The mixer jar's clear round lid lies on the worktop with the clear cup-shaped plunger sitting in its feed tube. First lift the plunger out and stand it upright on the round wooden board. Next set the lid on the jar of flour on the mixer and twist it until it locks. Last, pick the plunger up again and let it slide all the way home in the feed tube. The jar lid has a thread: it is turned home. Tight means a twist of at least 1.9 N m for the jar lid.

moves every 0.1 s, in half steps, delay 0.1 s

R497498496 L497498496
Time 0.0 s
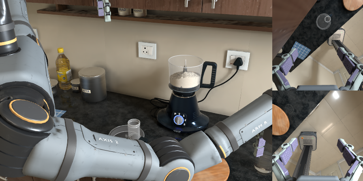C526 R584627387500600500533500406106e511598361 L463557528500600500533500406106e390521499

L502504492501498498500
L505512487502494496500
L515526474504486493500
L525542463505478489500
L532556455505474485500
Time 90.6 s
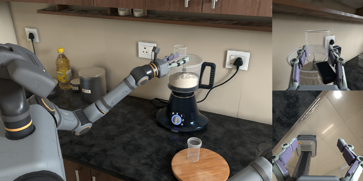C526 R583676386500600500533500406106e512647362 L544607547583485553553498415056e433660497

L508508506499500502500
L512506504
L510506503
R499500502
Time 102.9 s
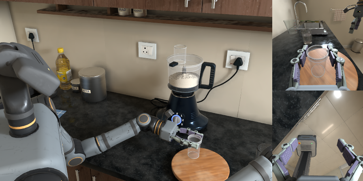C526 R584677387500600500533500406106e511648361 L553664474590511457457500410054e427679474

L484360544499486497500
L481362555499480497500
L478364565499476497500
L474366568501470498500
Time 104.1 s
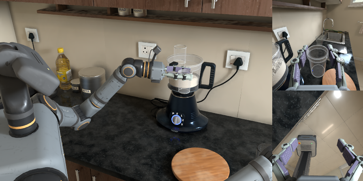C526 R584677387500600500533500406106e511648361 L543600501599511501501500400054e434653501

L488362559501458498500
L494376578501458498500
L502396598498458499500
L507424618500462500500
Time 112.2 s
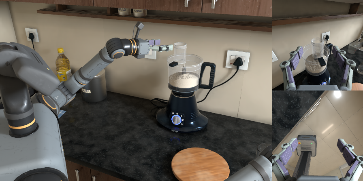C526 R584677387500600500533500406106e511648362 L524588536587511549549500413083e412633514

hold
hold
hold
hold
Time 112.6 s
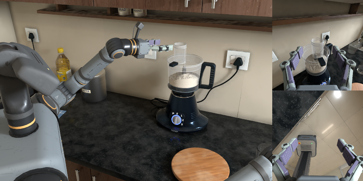C526 R584677387500600500533500406106e511648362 L524588536587511549549500413083e412633514

done
